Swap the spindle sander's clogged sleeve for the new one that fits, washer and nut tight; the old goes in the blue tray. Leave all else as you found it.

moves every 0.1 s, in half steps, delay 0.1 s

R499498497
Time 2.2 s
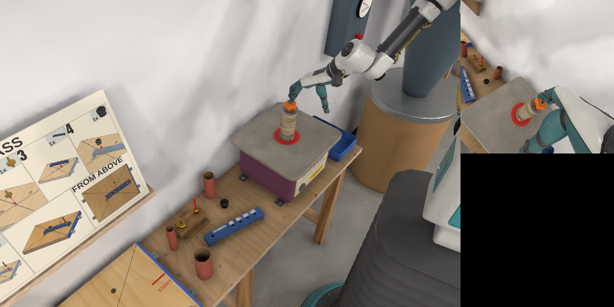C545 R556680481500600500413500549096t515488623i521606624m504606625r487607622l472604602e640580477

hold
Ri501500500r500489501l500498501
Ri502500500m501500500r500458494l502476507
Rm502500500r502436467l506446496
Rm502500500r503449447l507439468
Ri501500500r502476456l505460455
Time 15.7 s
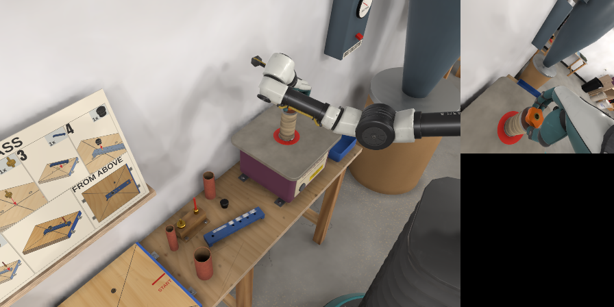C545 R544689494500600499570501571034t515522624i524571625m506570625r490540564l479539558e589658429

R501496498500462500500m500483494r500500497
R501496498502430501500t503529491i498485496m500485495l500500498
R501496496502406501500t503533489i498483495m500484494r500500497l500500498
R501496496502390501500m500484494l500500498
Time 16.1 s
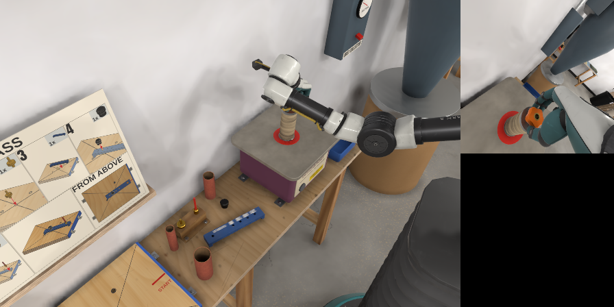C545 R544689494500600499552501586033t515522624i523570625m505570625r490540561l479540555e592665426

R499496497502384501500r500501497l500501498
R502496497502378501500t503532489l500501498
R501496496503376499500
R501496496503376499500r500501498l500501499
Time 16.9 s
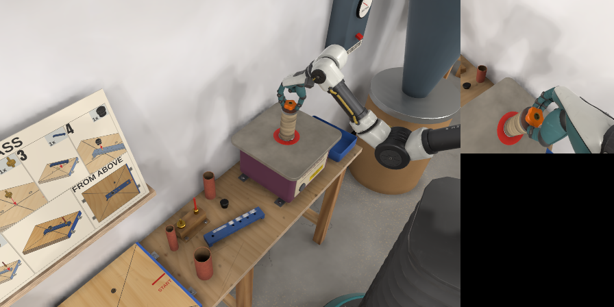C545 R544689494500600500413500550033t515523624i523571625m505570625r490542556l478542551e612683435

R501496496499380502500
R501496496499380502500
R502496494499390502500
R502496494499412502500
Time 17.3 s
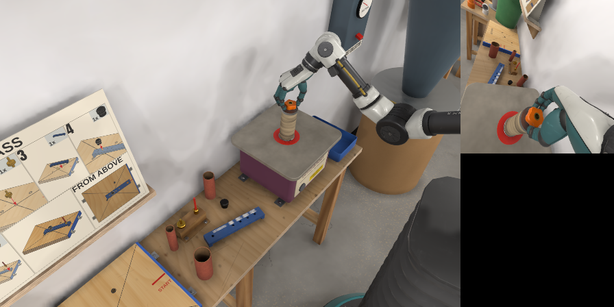C545 R544689494500600500405500470033t515522624i523571625m505570625r490543556l478542551e614672450

R501496496500432500500
R501496496500442500500
R502496494502448501500t501527492i499486496m500487495l500500499
R503496495500464500500t501523494i499488497m501489496
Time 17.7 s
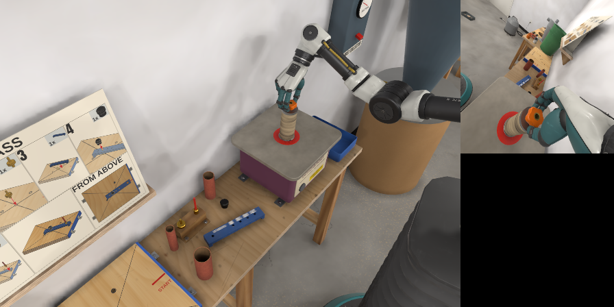C545 R544689494500600500432500426033t515522624i523571625m505569625r490543556l478542551e607656454

Rt501526492i499486496m500487495
R503496495500496500500t502530491i498485496m500486495
Rt503533489i498483495m500484494
Rt502530490i498485496m500485495
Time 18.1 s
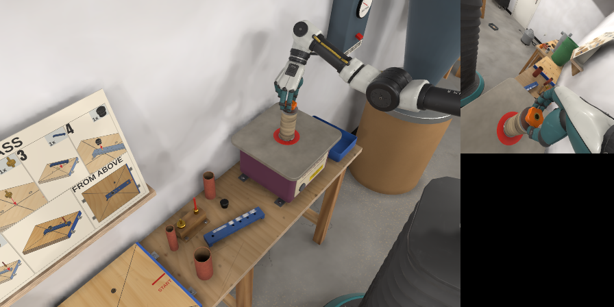C545 R544689494500600499445499416033t514522624i524570625m506570625r490543556l478542550e603648455

Rt501517496i499492498m500492497
R503496495500502500500t500501500i500499500m499499500
R503496495500504500500t500498500i500502500m500502500
R503496495500506500500t500496500i500504500m500504500
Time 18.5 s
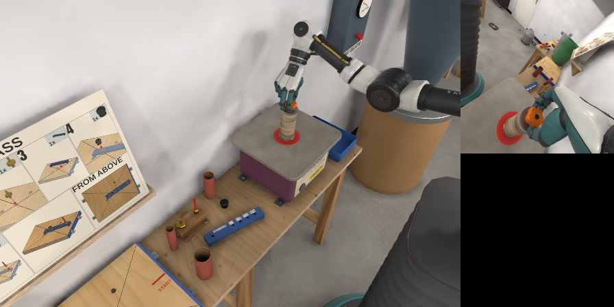C545 R544689494499600500445499417034t514521624i524571625m506570626r490543556l478542550e603649455

R502498497500516500500t501494500i500507500m500508500r500499502l500499501
R502498497500538500500m500507499r500498504l501497503
R501498496500556500500t501497500i500503500m500504500r501496505l500499504
R502496494500564500500t501500500r500498506l501499503
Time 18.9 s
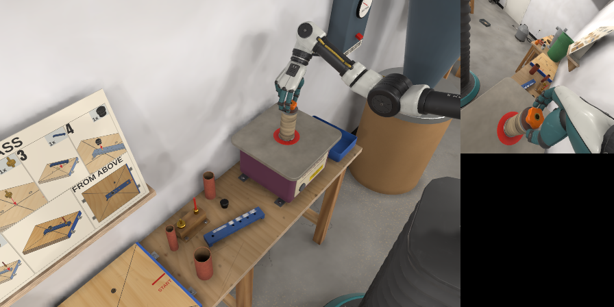C545 R544689494500600500435500424047t514515624i524577625m506577626r490542557l478540552e606655455

R501496496500576500500r500499504l501500506
R502496497500598500500t500501500m500499500
R501496496500614500500r500500502
R501496496499622502500r500500502
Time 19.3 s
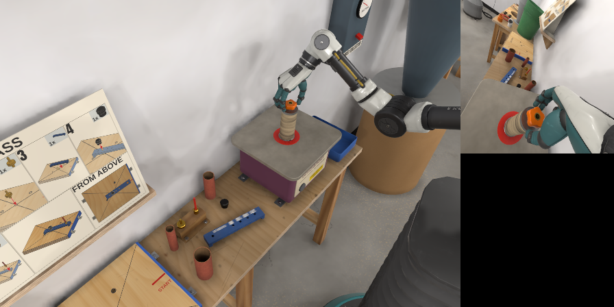C545 R544689494500600500406500467048t515515624i524578625m506578626r490540563l479539558e614672451

R499496494499622502500r500500502l500500501
R499498497500624500500r500500502
R498496496499624497500
R499498497499622497500
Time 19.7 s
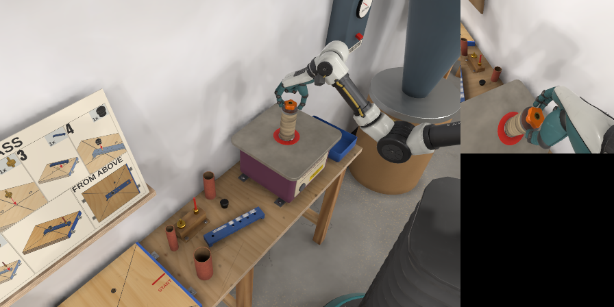C545 R544689494499600499412499547047t515516624i524578625m506578626r490540565l478539560e613683436

R501496496499620497500
R501496496501622498500
R498496496501622498500
R498496496499622497500
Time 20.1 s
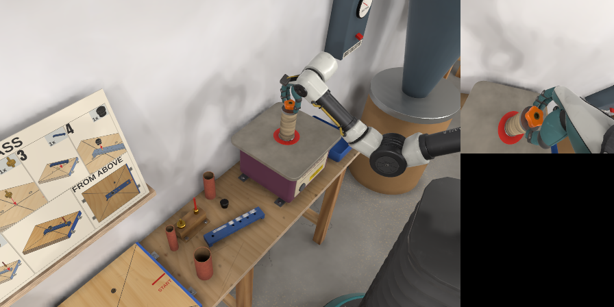C545 R544689494498600499475501597047t515516624i524578625m506578626r490540566l478539560e602680424

R499496497499616497500
R499494497499604497500
R499496497499590497500
R502494497501560498500
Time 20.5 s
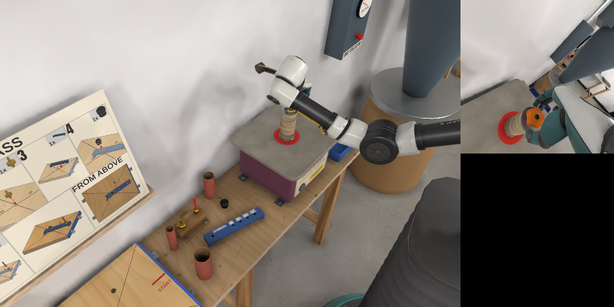C545 R544689494499600499550501587047t515516624i524578625m506578626r490540566l478539560e592666426

R503496495500526500500
R503496495500506500500
hold
hold
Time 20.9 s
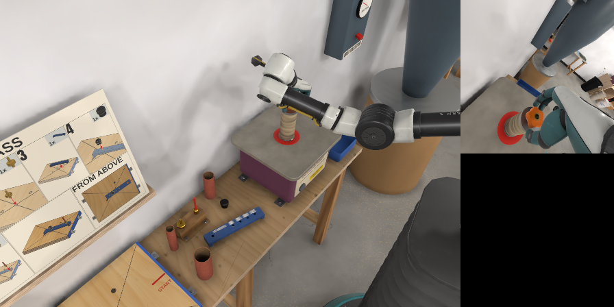C545 R544689494500600500571501570047t515516624i524578625m506578626r490540566l478539560e589658429

R499496497t500511500i500489500m501489500
R499496497500498500500t500512500i500488500m501487500
Rt500512500i500487500m500487500
R501496496500496500500t501505499i499497499m499497498
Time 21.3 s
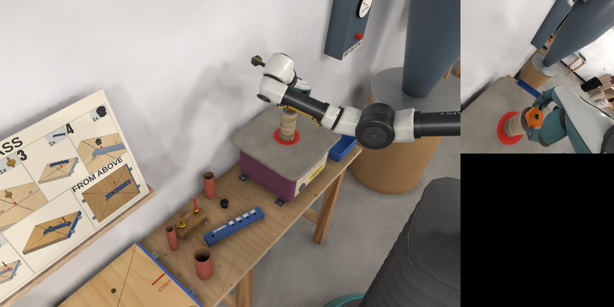C545 R544689494500600500571500570036t515521625i524571626m507571626r490540566l478539560e589658429

R501498496500496500500t502519495i498493498m499492496r500501498l501500498
R499498494500490500500t503531489i498487495m499487493r500500497
R501496496500462500500t503533488i498484495m500485493l501500497
R502496497502430501500t502533488i498482494m500482493r500500497
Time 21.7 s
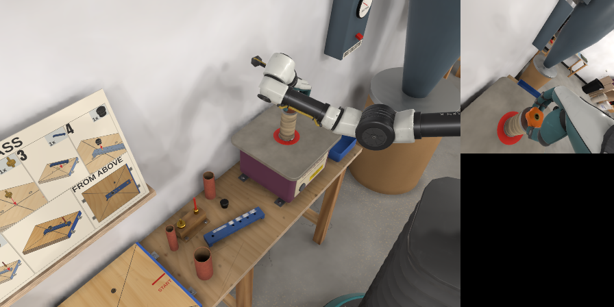C545 R544689494500600500569500573033t516522624i524571626m506571626r490540564l479539558e589659428

R502496497502404501500t502532489i498481495r500500497l501500497
R502496497502390501500i498482495r500500497
R502496497500382500500r500500497l500500498
R502496497502378501500r500501497l500500498
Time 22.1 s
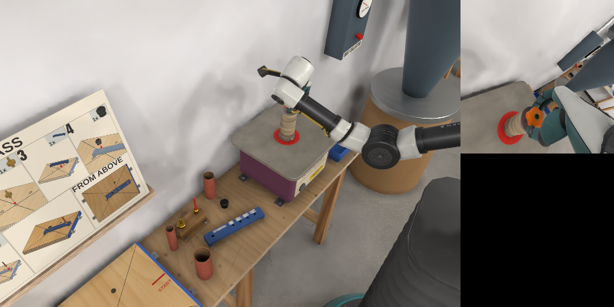C545 R544689494499600499518501598033t516523624i525570625m506571625r490540561l479539555e596674423

R501496496502378501500
R501496496502376501500r500501498l500501498
R501496496500378500500
R501496496500378500500
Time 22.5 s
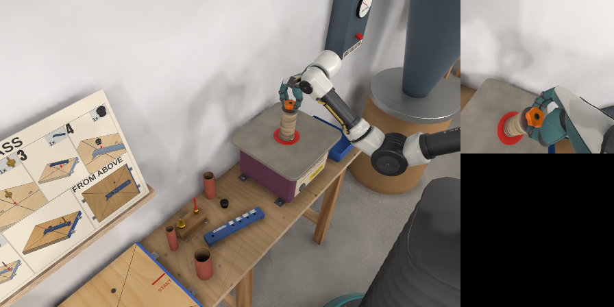C545 R544689494500600500440500580033t516523624i525570625m506571625r490541558l479540553e607683428

R501496496500376500500r500501499l500501499
R501496496500376500500
R501496496499376502500
R501496496497380501500t502533489r499501499l500501499
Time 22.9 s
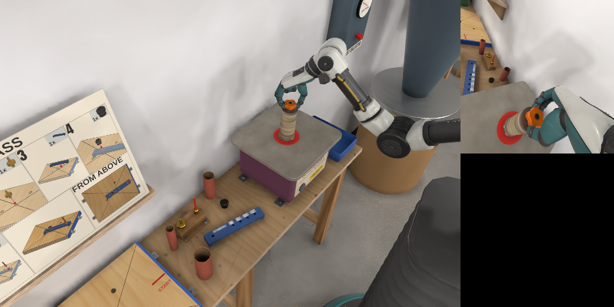C545 R544689494501600501401500510033t515523624i525570625m506571625r490542557l478541552e615679443

R503496495497390501500
R503496495499412502500
R502496497499432502500
R502496497500442500500
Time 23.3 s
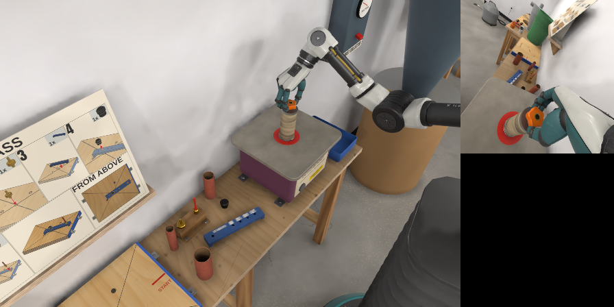C545 R544689494500600500419500441033t514523624i525570625m506571625r490542556l478542551e610664453

R502496497500446500500
R502496497500464500500
hold
hold
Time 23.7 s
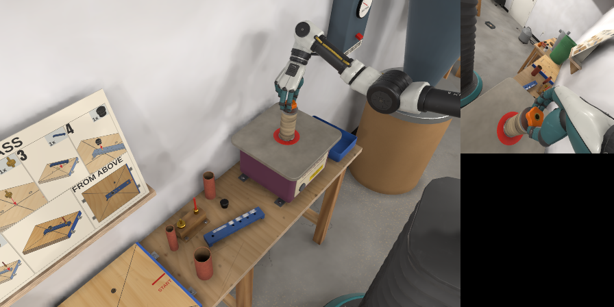C545 R544689494500600499444499417033t515523624i525570625m506571625r490542556l478542551e603649455

hold
Rt502525493i498487497m499486496
R503496495500502500500t501509498i499495499m500495499
R503496495500504500500t500499500i500501500m500501500
R502496497500510500500t500497500i500503500m500503500
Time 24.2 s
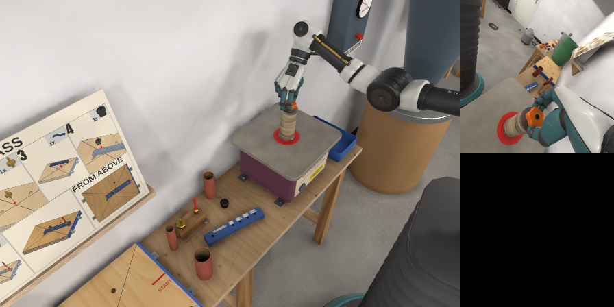C545 R544689494500600500445499417033t514522624i525570626m506571626r490542556l478542551e603648455

R502496497500530500500t500496500i500505500m500505500
R502496497500550500500t501493500i499508500m500507499r500500503l500498504
R502498494500560500500t501495500m500505499r500499504l500499503
R501496496500570500500t501498500i499502500m500502500r500498507l501498506
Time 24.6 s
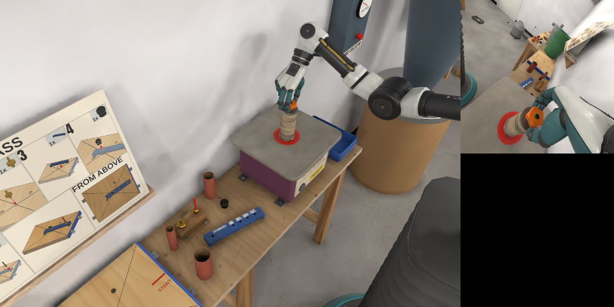C545 R544689494500600500430500428044t514518624i524576626m506576626r490542557l478542551e607658454

R501496496500590500500m500499500r500500504l500500503
R501496496500610500500t500501500r500500504l500500503
R500498493499620502500r500500502l500500502
R499496494499622502500r500500502
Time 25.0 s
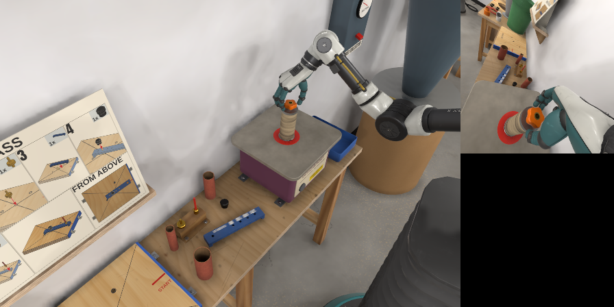C545 R544689494500600500402500479048t515515624i524578626m506578625r490541563l478540557e615674449

R499496497500622500500r500500502
R499496497501622498500l501500501
R499498497501622498500r500499501
R501498496499624497500l501499501
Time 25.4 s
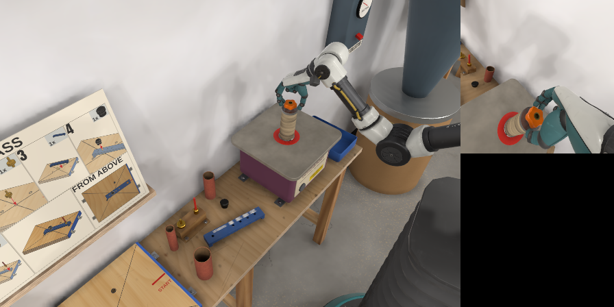C545 R544688494499600499418500557047t515516624i524578626m506578625r490541565l478540558e611683434

R501496496499624497500
R498496496499622497500
R498496496501620498500
R498496496499618497500
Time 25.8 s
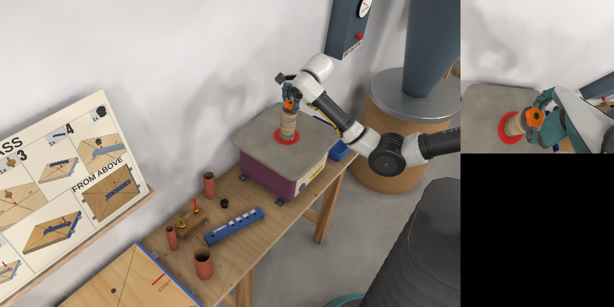C545 R544689494498600499487501599047t515516624i524578626m506578625r490540566l479539559e600679424

R499496497499610497500
R499494497499598497500
R502494497501574498500
R502494497501540498500
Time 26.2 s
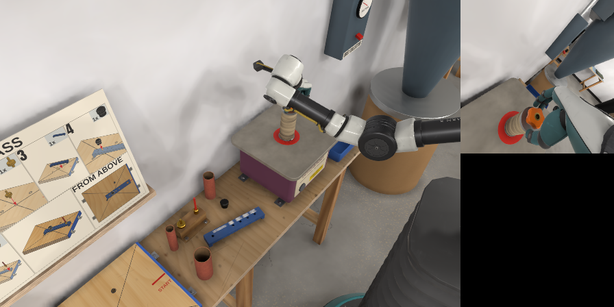C545 R544689494499600499558501582047t515516624i524578626m506578625r490540566l479539559e591663427

hold
hold
hold
Rt500506500i500494500m500494500
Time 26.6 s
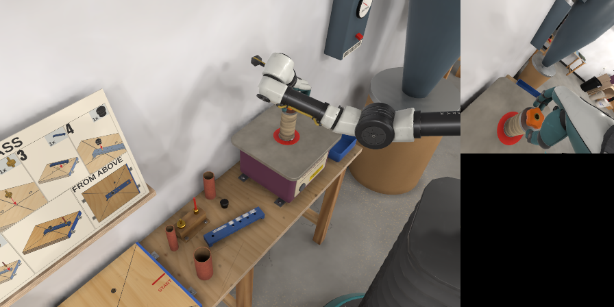C545 R544689494500600500571500570047t515516624i524578626m506578625r490540566l479539559e589657429

R501496496500498500500t500512500i500488500m500488500
R501496496500496500500i500488500m500488500
Rt500501500i500494500m500495500
R501498496500496500500t501511497i499495498m500497498r500500499l500500499
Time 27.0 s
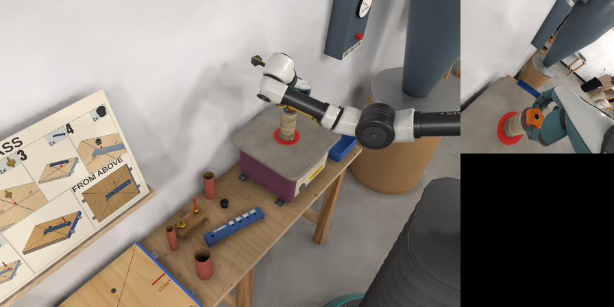C545 R544689494500600500571500571035t515521625i524571626m506570626r490540566l479539559e589658429

R501498496500490500500t502525492i498489496m500491495r500500497l500500497
R501498496500462500500t503534489i498485495m499487494l501500497
R499496497502430501500t502531490r500500497
R501496498502406501500t502532489i498482495m500485494r500500497l501501498
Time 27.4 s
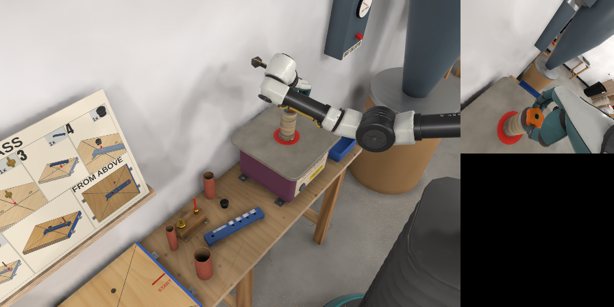C545 R544689493500600499563500578033t516523624i523571625m506570625r490540564l479539557e590661427

R502496497502392501500l500500498
R502496497500382500500r500500497l500500498
R502496497502378501500m499485495r500501497l500500498
R499496497502376501500
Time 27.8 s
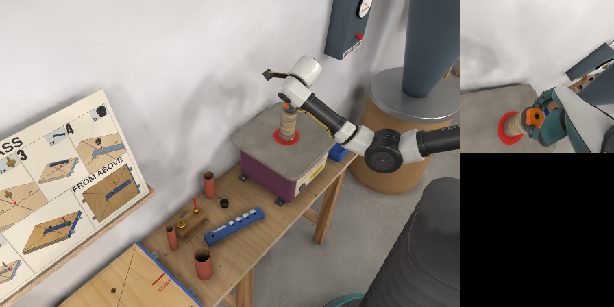C545 R544689494499600499499501600032t515523624i523571625m507570625r490540561l479539555e599677423

R501496496502376501500r500501497l500501498
R501496496503376499500
R501496496500378500500
R501496496500378500500r500501499l500501499
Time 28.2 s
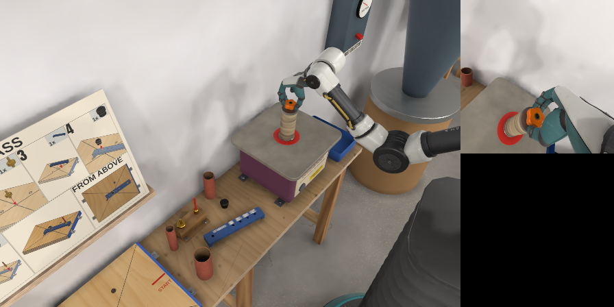C545 R544689494500600500425500566032t515523624i523571625m505570625r490541557l478540552e609683431

R501496496500376500500
R501496496500378500500
R501496496497380501500r499501499l500501499
R501496496497390501500
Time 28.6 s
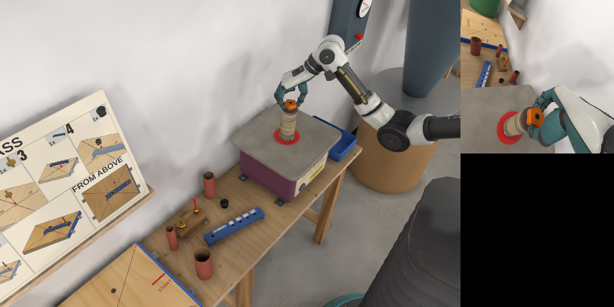C545 R544689494500600501401500490032t514523624i523571625m505570625r490542557l478541551e615676447

R501496496499412502500
R502496497500432500500
R502496497500442500500
R502496497500446500500
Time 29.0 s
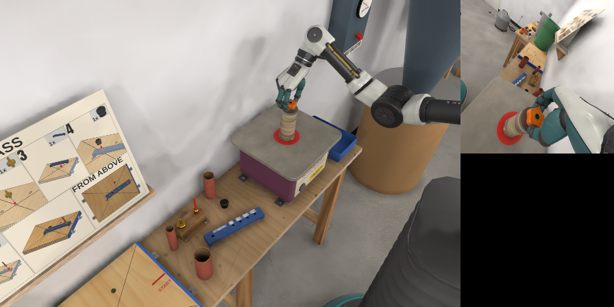C545 R544689494500600500426500433032t514523624i523571625m505570625r489542556l478542551e608660454

R502496494502464501500
hold
hold
R503496495500500500500
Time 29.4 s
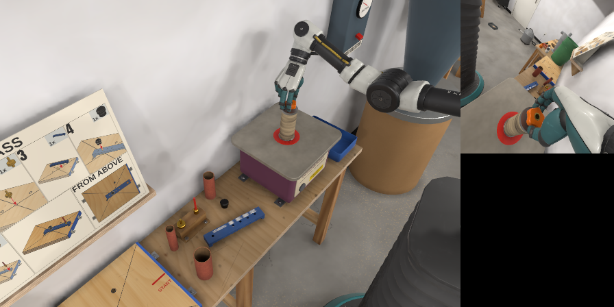C545 R544689494500600500445500417032t514523624i523571625m505570625r489542556l478542551e603649455

hold
hold
hold
R503496495500502500500t502516496i499491498m500492497
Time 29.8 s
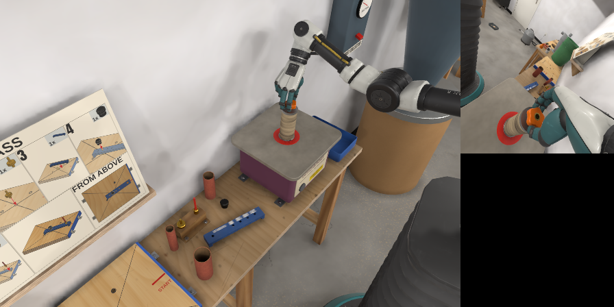C545 R544689494499600500445499416032t514523624i523571625m505570625r489542556l478542551e603649455

Rt500499500i500499500m500499500
R503496495500504500500t500498500i500502500m500502500
R502496497500510500500t500497500i500504500m500504500
R502496497500530500500t501494500i500508500m500508500r500499502l500499501
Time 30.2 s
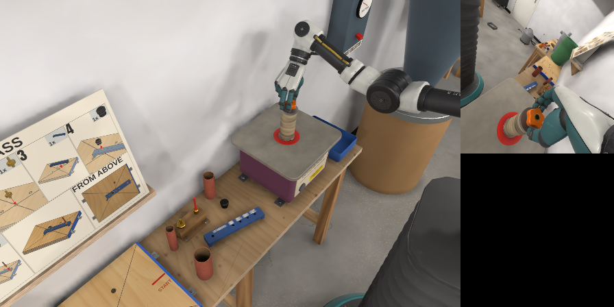C545 R544688494500600500444499417037t514520624i523572626m505571625r489542556l478542551e604650455

R502496497500550500500t501494500i500506500m501507500r501497503l501497503
R503498495500562500500t501496500i500502500m501504500r500498506l501499504
R501496496500570500500t501500500m501500500r500499504l501499506
R501496496500590500500t500501500r500500503l501499505
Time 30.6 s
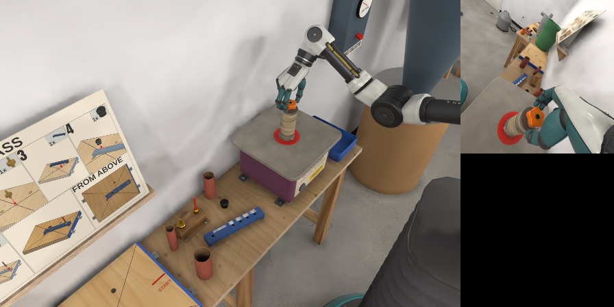C545 R544688494500600500420500441049t515515624i523578626m506579625r490540560l478540554e609662454

R499496497500610500500r500500502l500499504
R501498496499620502500r500500502
R501496496499622502500r500500502l500500502
R501496496500622500500r500500502
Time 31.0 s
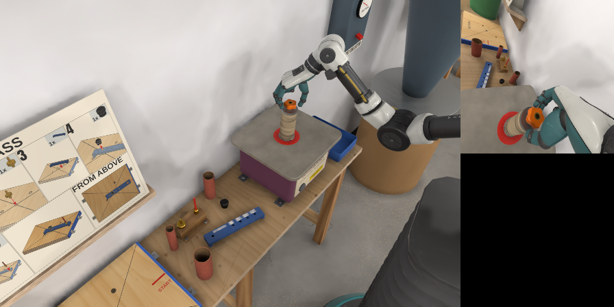C545 R544688494499600500401500510047t515516624i523578626m506578625r490540563l478539559e616678446

R498496496500622500500r500500502
R498498496499622497500
R499498497499622497500
R501496496499622497500
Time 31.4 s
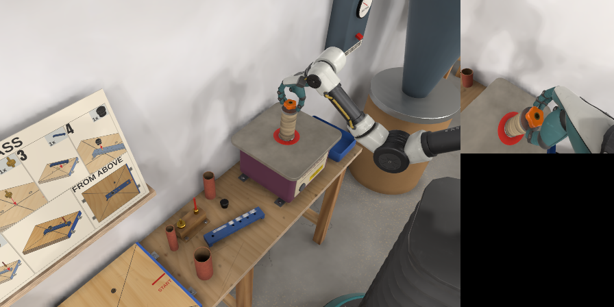C545 R544688494499600499440500580047t515516624i523578626m506578625r490540565l478539560e608683430

R501496496499622497500
R498496496499622497500
R498496496501620496500
R499496497501610496500
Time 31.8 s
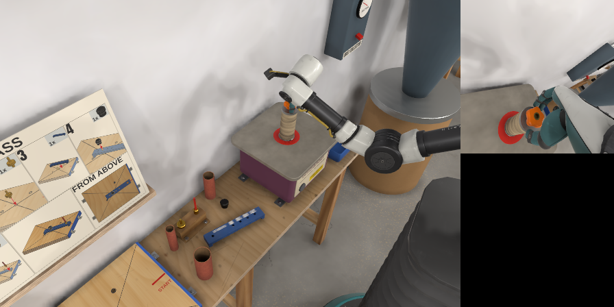C545 R544689494498600499518502598047t515516624i523578626m506578625r490540565l478539560e598676423

R499494497501598498500
R502494497500572500500
R502494497500540500500
hold
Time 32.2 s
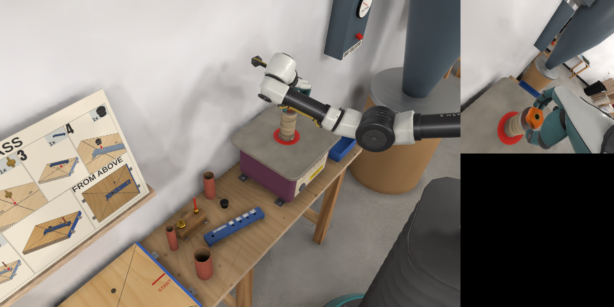C545 R544688494499600500570501572047t515516624i523578626m506578625r490540565l478539560e590660428

hold
hold
R501496496500498500500t500506500i501494500m500494500
Rt500512500i501488500m500488500
R502496497500496500500i500488500m500488500
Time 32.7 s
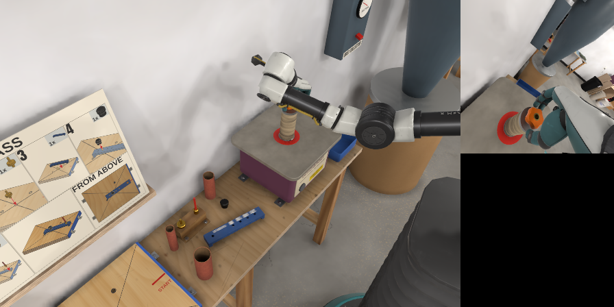C545 R544688494499600500571501570045t515517624i523576626m506576625r490540565l478539560e589657429

Rt501500500i500497500m500498500
R499498497500496500500t501512497i499495498m500497497r500501499l501500499
R499498497500490500500t502525493i498490497m499492496r500500497l501500497
R501498496502462501500t503533489i498486495m499487494
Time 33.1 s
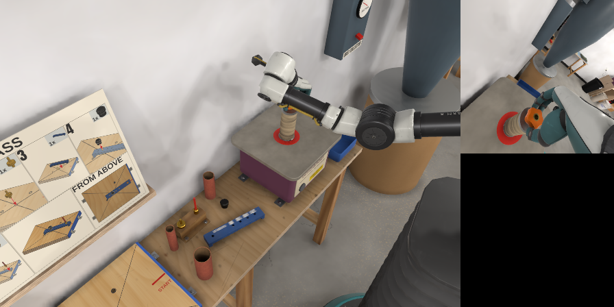C545 R544688494500600499570501572036t515520625i524570626m506570625r490540565l479539560e589658429

R502496497502430501500t503531490i498485496r500500497l501500497
R502496497502406501500t503532490i498482495m500485495r500500497l501500497
R501496498500392500500
R501496498503382499500r500500497l500500498
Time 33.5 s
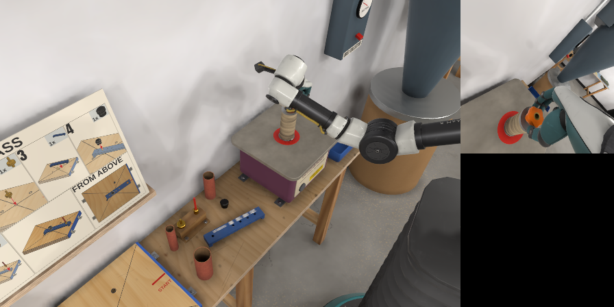C545 R544689493499600499537501593033t515523624i524571625m506570625r490540561l479539556e594670425

R501496498503378499500r500501497l500500498
R501496496502376501500
R501496496502378501500r500501498l500501498
R501496496502378501500
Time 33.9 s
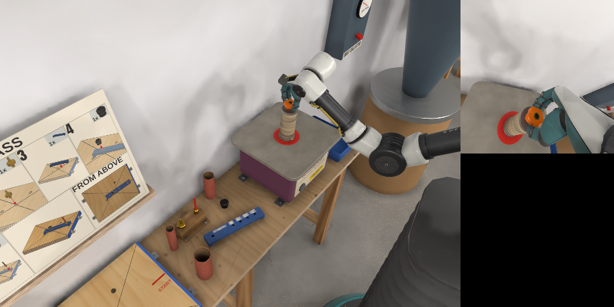C545 R544688494500600499458501591032t515523624i524571625m506570625r490540558l479539553e604681426

R501496496502376501500
R501496496500376500500t502531489r499501499l500501499
R501496496500378500500
R501496496500380500500
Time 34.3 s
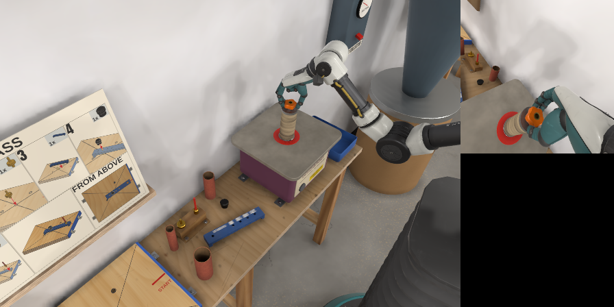C545 R544688494500600500405500530032t515523624i524571625m506570625r490541557l479540552e614681440

R502496494500380500500r500502499l500501499
R502496494499388502500
R502496494499412502500
R502496494500432500500
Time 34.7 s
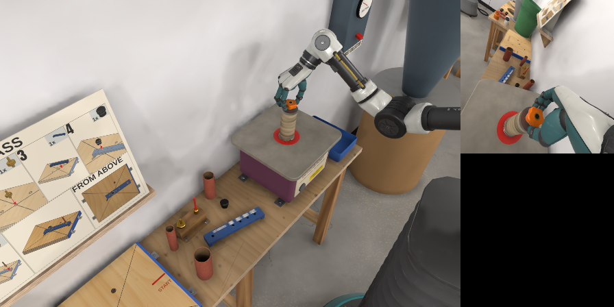C545 R544688494500600500412500453032t514523624i524571625m506570625r490543556l478542551e612668452

R501496496500442500500
R502496497500446500500
R503496495500464500500
hold
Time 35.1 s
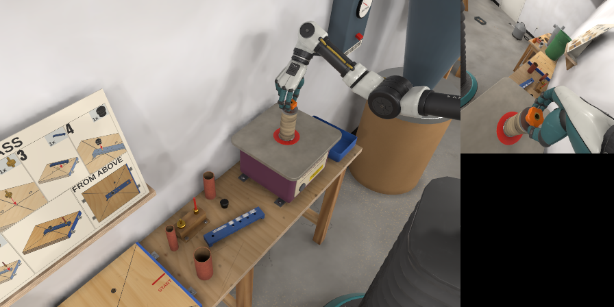C545 R544688494499600500439499421032t514523624i524571625m506570625r490543556l478542551e605652455

hold
hold
Rt502516496i499491498m500492497
R503496495500502500500t501500500i500499500m500499500
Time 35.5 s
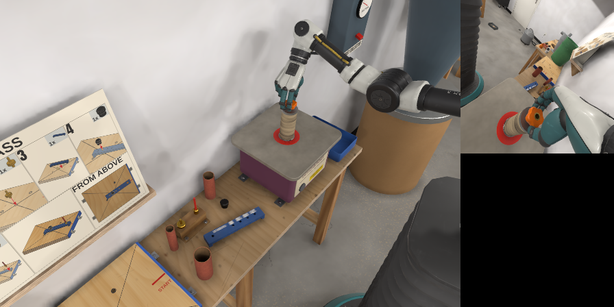C545 R544688494499600500445499417032t514523624i524570625m506570625r490543556l478542551e604649455

R503496495500504500500t500498500i500502500m500502500
R503496495500510500500t500497500i500504500m500504500
R502498497500530500500t500494500i500508500m500508500r500499502l500499501
R502498497500550500500t501494500i500506500m500507500r500496504l501497503
